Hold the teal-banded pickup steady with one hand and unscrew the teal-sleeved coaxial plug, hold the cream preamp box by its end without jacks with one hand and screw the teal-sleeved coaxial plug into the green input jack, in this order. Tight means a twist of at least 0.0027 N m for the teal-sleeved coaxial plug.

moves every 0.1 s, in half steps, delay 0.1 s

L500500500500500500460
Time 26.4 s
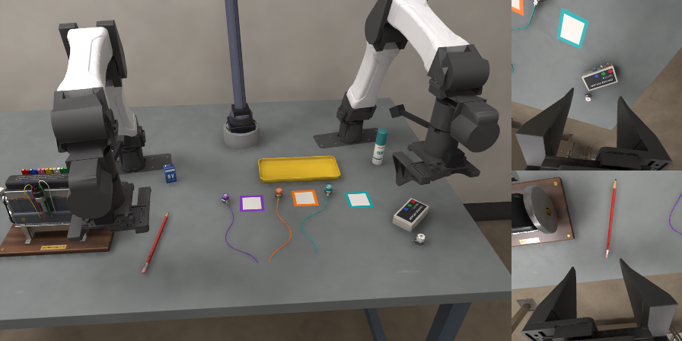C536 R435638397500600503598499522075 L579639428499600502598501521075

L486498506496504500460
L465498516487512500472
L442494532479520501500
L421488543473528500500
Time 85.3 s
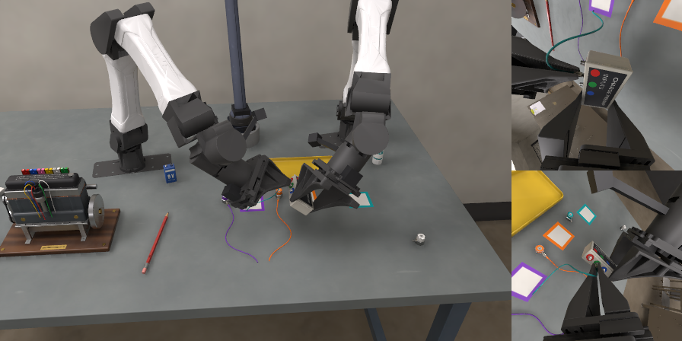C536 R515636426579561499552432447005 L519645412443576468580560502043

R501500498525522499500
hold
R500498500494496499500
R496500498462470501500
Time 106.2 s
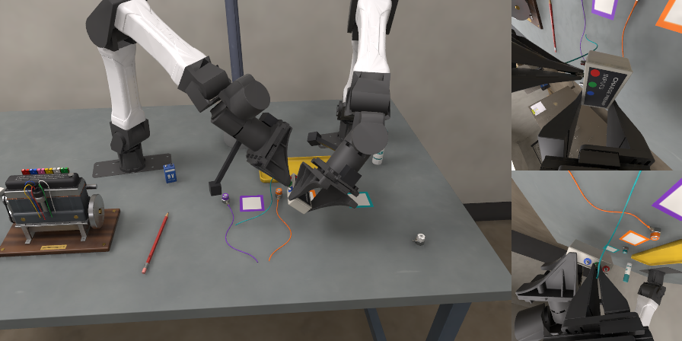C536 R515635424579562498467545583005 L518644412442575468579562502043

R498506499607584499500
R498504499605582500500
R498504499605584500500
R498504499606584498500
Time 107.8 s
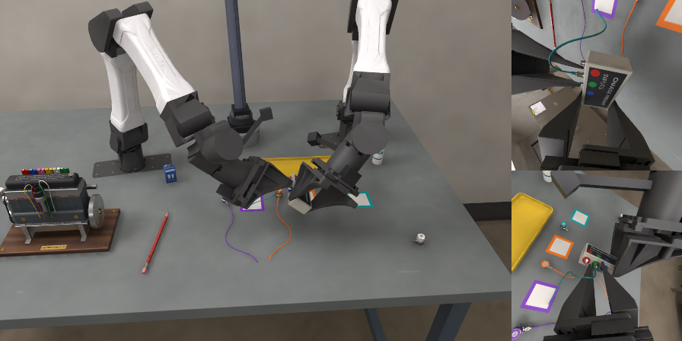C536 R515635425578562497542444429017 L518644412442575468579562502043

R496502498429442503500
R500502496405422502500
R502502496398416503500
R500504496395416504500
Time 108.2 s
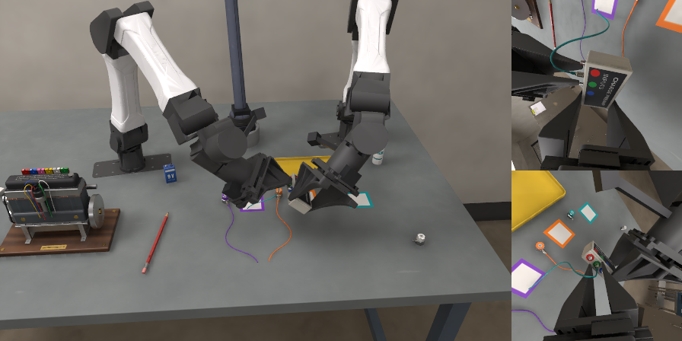C536 R515636425578562498559425470017 L518644412442575468579562502043

R502502496394416502500
R504496497394416502500
R504490497393416501500
R504488497393416501500
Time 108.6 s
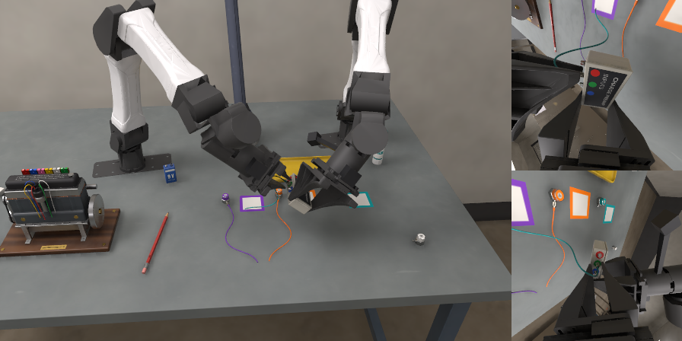C536 R515636425578562498553435555017 L518644412442575468579562502043

R504488497394416499500
R504488497394418499500
R503490499394418499500
R502494501394418502500
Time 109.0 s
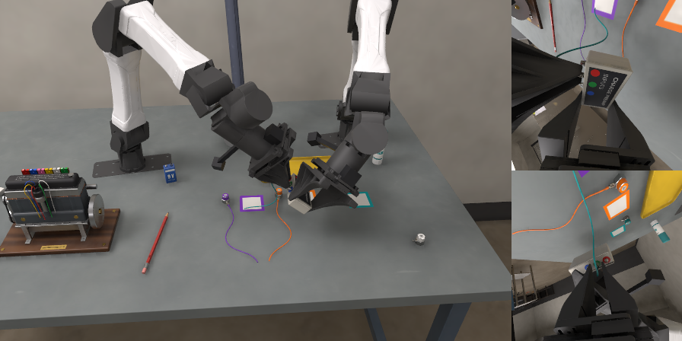C536 R515635424579562498508494599017 L518644412442575468579562502043

R504496502396420502500
R504496502403426502500
R501496503418436500500
R499496502443456499500
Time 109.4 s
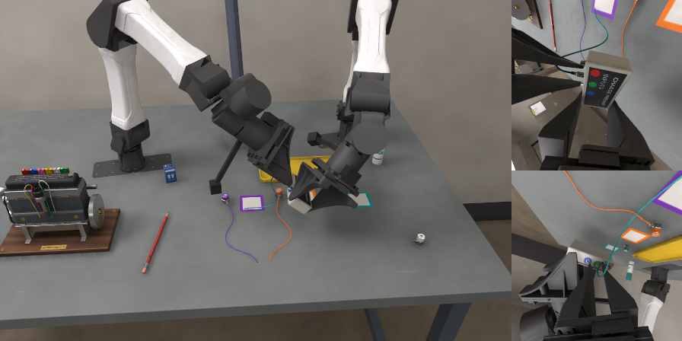C536 R516634424579562498459555573017 L518644412442575468579562502043

R500496500469478500500
R502496501487490500500
hold
hold
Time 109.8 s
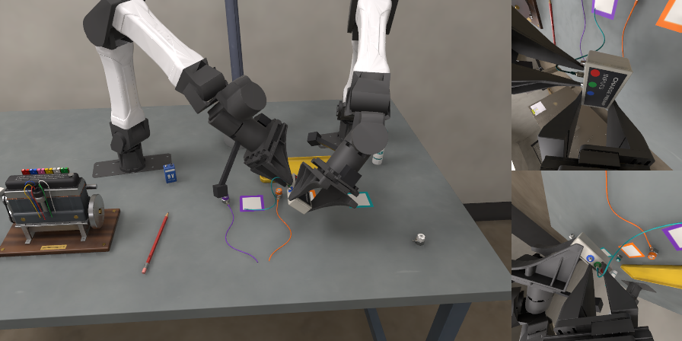C536 R516634424579562498446570546017 L518644412442575468579562502043

R499498502498500499500
R499498502498500499489
hold
hold
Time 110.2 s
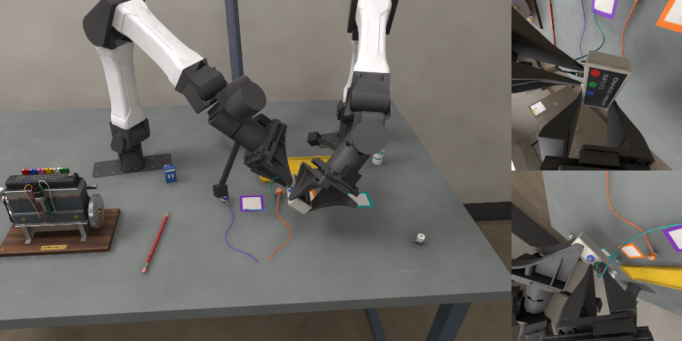C536 R516634425579562498446570546006 L518644412442575468579562502043

hold
R500496500505504498500
R498502499538530499497
R496506500576558500500
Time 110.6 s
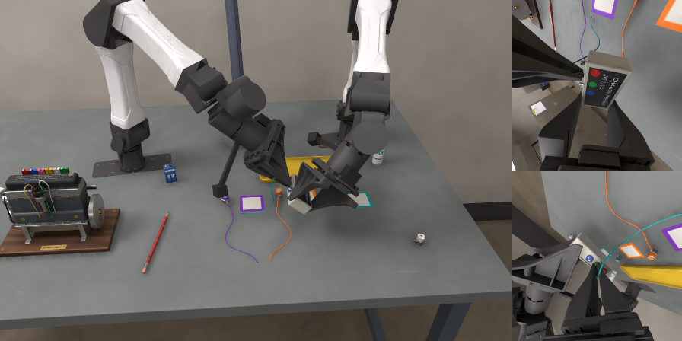C536 R516634424579562498447569549005 L518644412442575468579562502043

R496508500602576501500
R496508500606582501506
R494508499608584502500
R495508502608584502500
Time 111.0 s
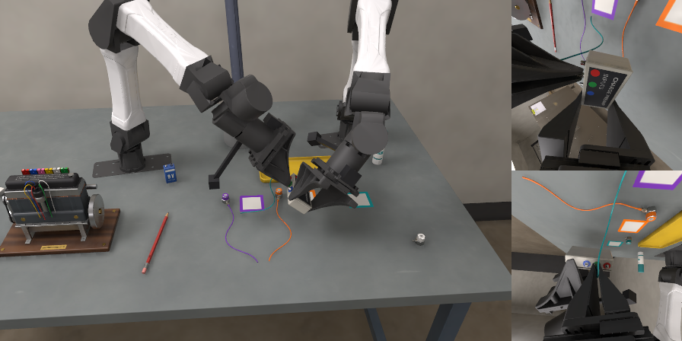C536 R515635424579562498485522596005 L518644412442575468579562502043

R495506502606584501500
R495506502606584501500
R497506501607586499500
R497506501607586499500
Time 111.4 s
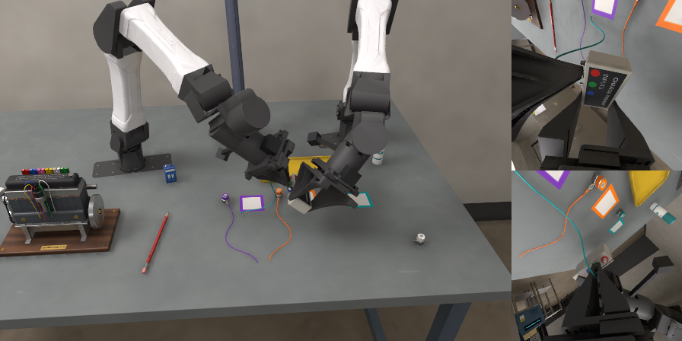C536 R515636424578562499536456582006 L518644412442575468579562502043

R497500501604584498500
R496496500602582497500
R497494501599580498500
R497496501589572499500
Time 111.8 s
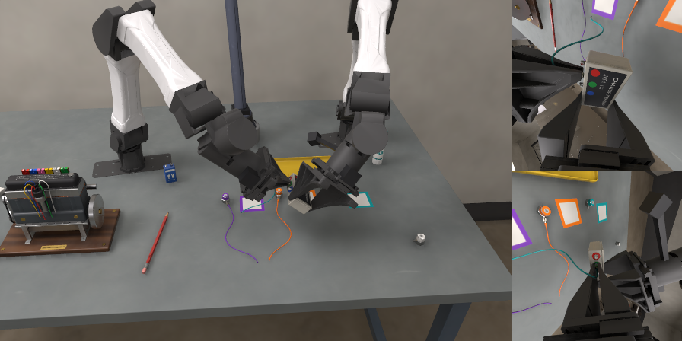C536 R515636425579561498561422509005 L518644412442575468579562502043

R497496501558546500500
R496496498528522498500
hold
hold
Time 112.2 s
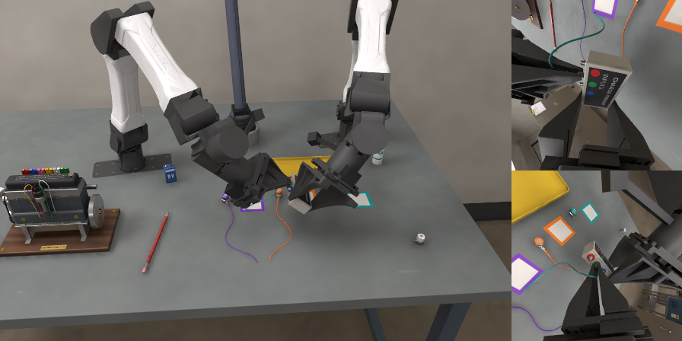C536 R515636425579562498558425467005 L518644412442575468579562502043

R496496498500502500512
hold
hold
hold
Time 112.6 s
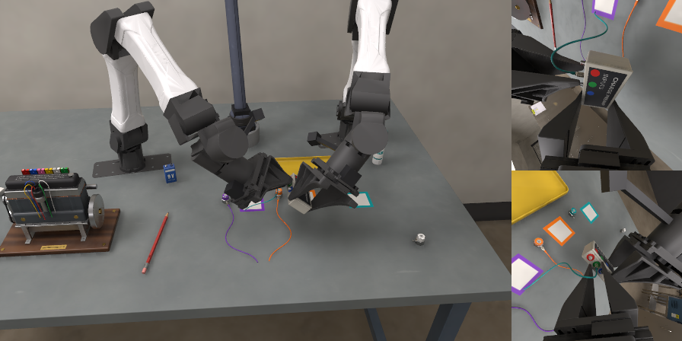C536 R515636425579562498558425467017 L518644412442575468579562502043

R498498499496496500500
R497502501463470502500
R498504499428442505500
R502502496404424504500
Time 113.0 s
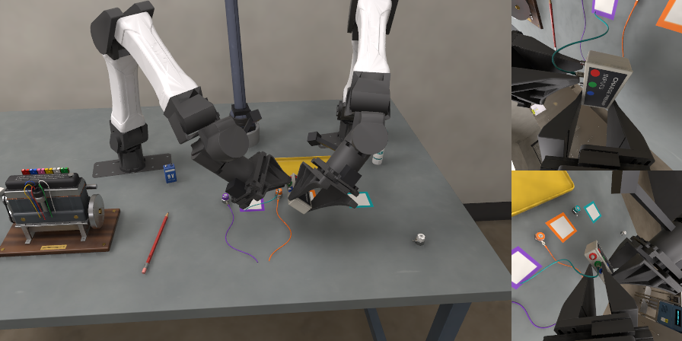C536 R514636426578562498562423485017 L518644412442575468579562502043

R504502497398416503500
R501496498394414502500
R502492496395416500500
R502492496394416499500
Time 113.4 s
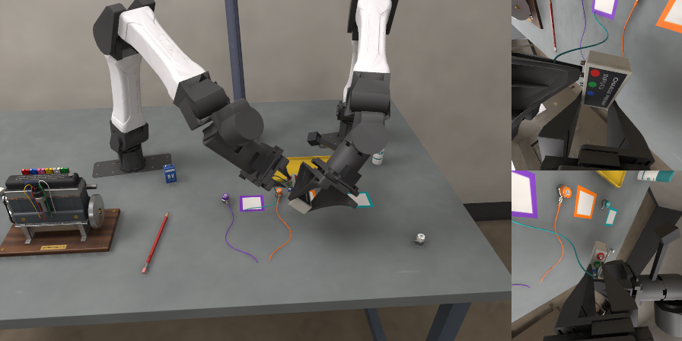C536 R514636425578563498548442565017 L518644412442575468579562502043

R504490497394418499500
R504488497392416498500
R503490499394418499500
R502494501394418502500
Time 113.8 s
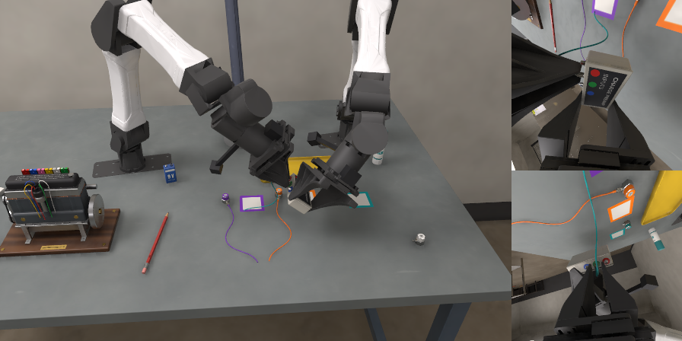C536 R515635425579561498500503600017 L518644412442575468579562502043

R504496502394420502500
R504496502404426500500
R501496503418436500500
R499496502442456500500
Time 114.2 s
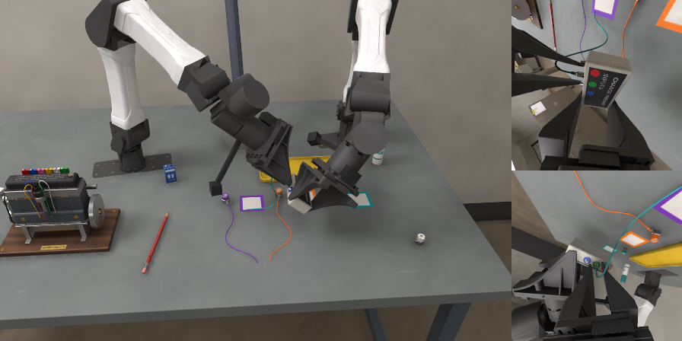C536 R516634425579561498455560566017 L518644412442575468579562502043

R499496502467476499500
R500496500487490500500
hold
hold
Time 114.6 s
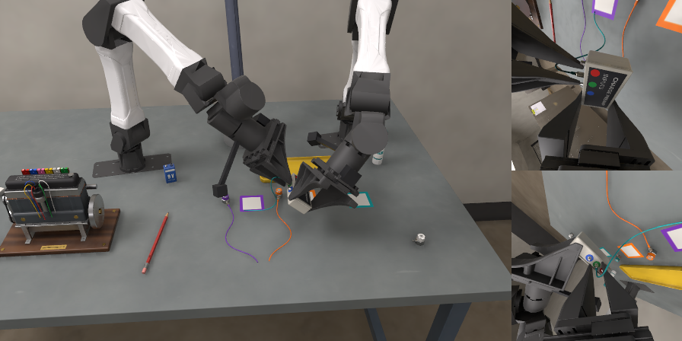C536 R515634425579562498446571545017 L518644412442575468579562502043

R502496501498500499500
hold
R500496500
R498494499
R487486498503504499500
R474474498509508500513
R457462497521516499500
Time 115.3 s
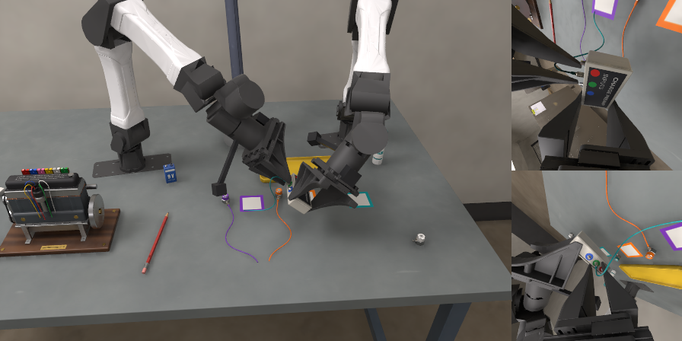C536 R514633425579562498446570546017 L518644412442575468579562502043

R449452495530524499500
R444448497536528500500
R443448499537528498500
R449456499534526499500
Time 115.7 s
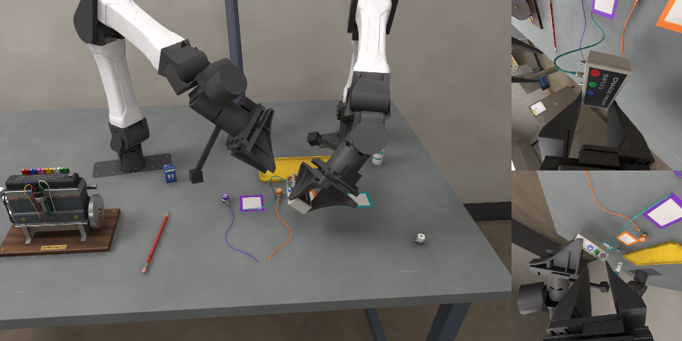C536 R505625424578562498455559567030 L518644412442575468579562502043

R455464500530524499500
R468470502522518500500
R475476501516512499500
hold
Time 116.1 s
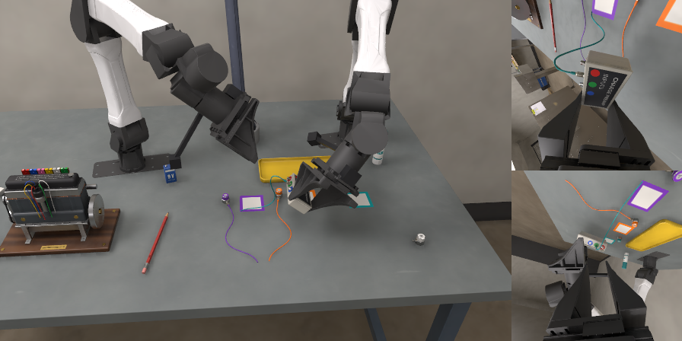C536 R497620424578563498465546582030 L518644412442575468579562502043

R494490499
hold
hold
L528496498495510493500
L562502501493520483500
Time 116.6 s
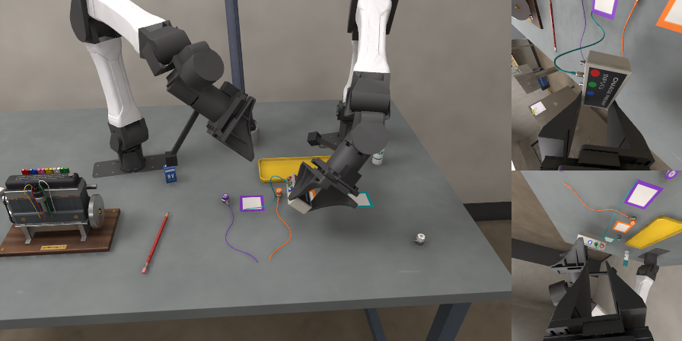C536 R496619424578563498467544583030 L518644412442575468579562502043

L590502507490532475500
L607502510486538471500
L613502515485544468500
L617502520486544469500
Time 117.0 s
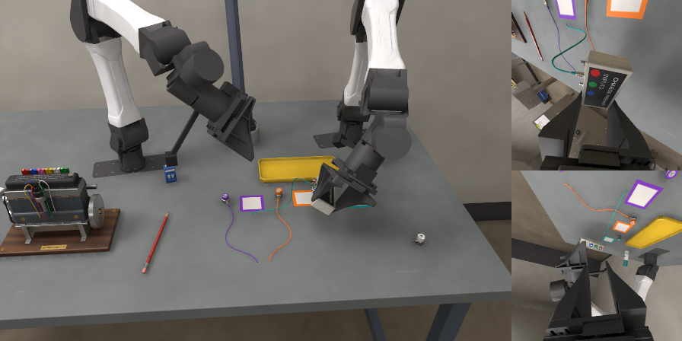C536 R496619424578563498467544583030 L533646414449582474586548483043

L617502520486546469500
L615502521485546468500
L613508520485546468500
L612514517483544467500
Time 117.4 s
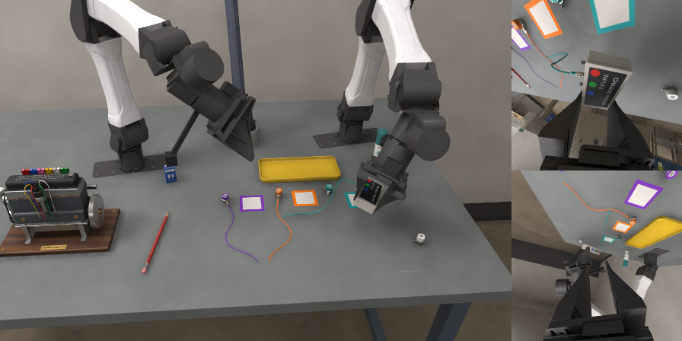C536 R496619424578563498467544583030 L555648418461590481585527454043

L600524514483538471500
L584532510485530477500
L551542505491518487500
L523546503496508494500
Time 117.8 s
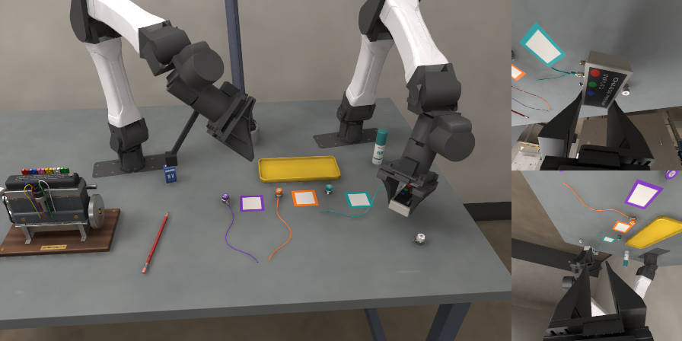C536 R496619424578563498467544583030 L574654421473594480573506432043

L504538500
L503526499
L505518498
L501516498
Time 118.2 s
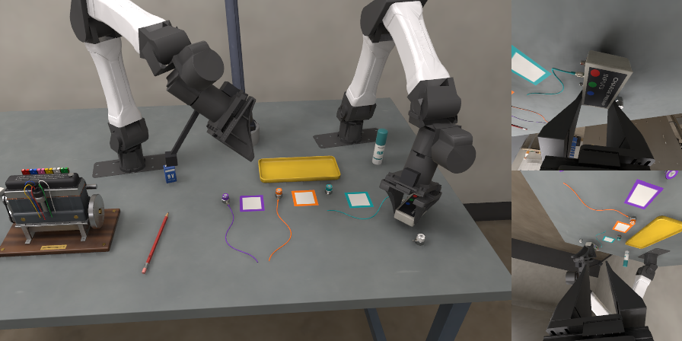C536 R496619424578563498467544583030 L577661421475595480571504430043

L501514498
L504512500
L503508499
L501506498498500499521
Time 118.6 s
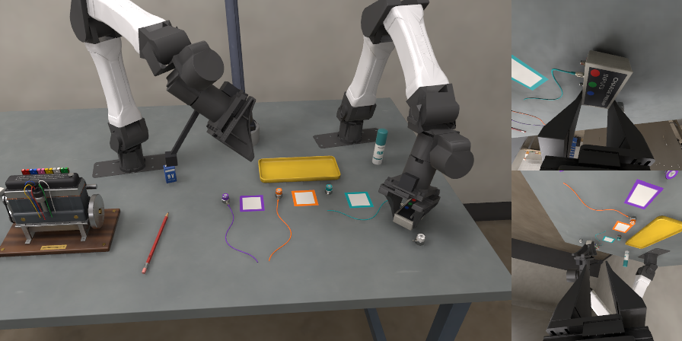C536 R496619424578563498467544583030 L577664422475595480571504430043

hold
L501506498
hold
L503504499501500498500
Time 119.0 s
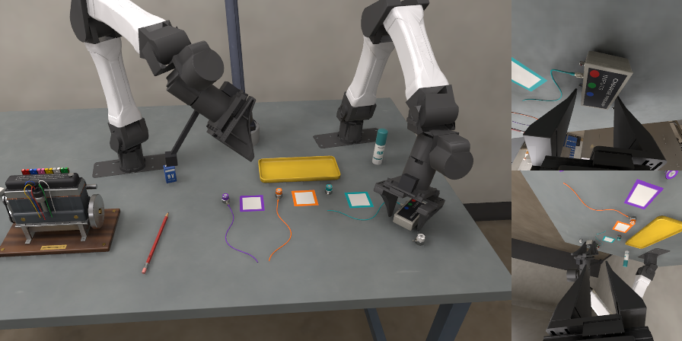C536 R496619424578563498467544583030 L576664421475595480571504430064

hold
hold
hold
L501472498
L499440497498500499500
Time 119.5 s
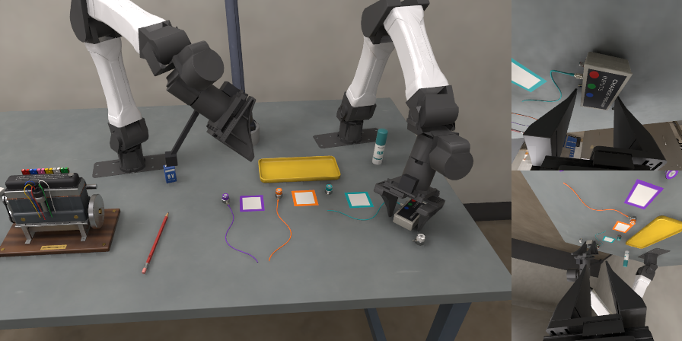C536 R496619424578563498467544583030 L576664421475595480571504430064

L500412496
L500402496
L502412496
L500430500
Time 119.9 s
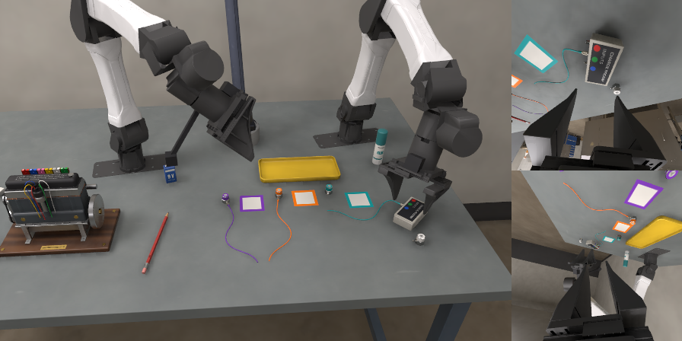C536 R496619424578563498467544583030 L577649421475595479571503430064

L497458501
hold
hold
hold
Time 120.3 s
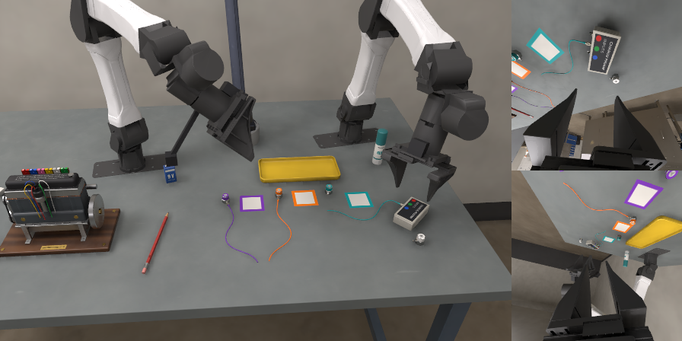C536 R496619424578563498467544583030 L576643421475595480571504430064

hold
hold
hold
hold
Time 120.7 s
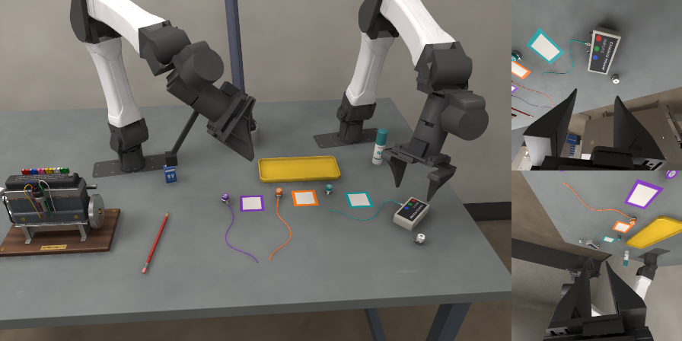C536 R496619424578563498467544583030 L576643421475595480571504430064

hold
hold
hold
hold
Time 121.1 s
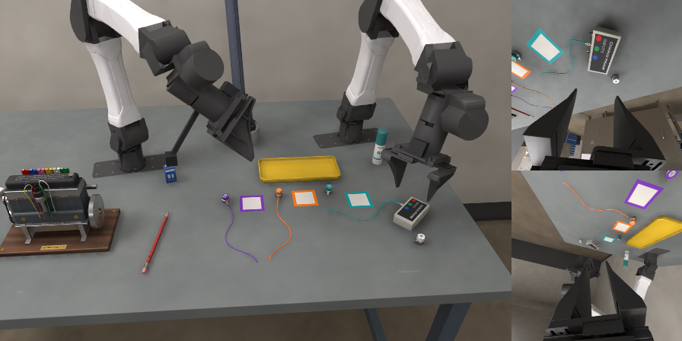C536 R496619424578563498467544583030 L576643421475595480571504430064

done
